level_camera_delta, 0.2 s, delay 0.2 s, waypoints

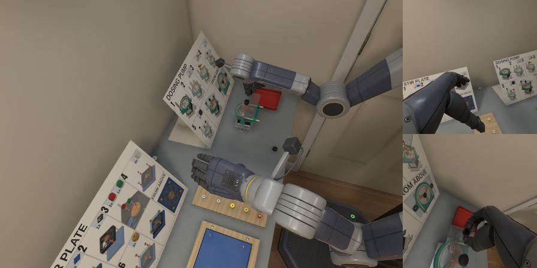R 136 699 713, 0 100 0, 57 0 82, 13, tips 15 33 124, 24 62 126, 6 60 125, -10 40 65, -21 40 59. L 1 528 282, -10 83 55, 92 29 -27, 96, tips 15 12 123, 21 -106 124, 4 -106 125, -13 -107 122, -28 -104 102. Base. Camera 1635, -8 81 59, 100 9 0

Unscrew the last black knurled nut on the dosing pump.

R500500500499399501487t501510497i499493498m500497498r500500496l500500496 L501500501500500500500 B500500500
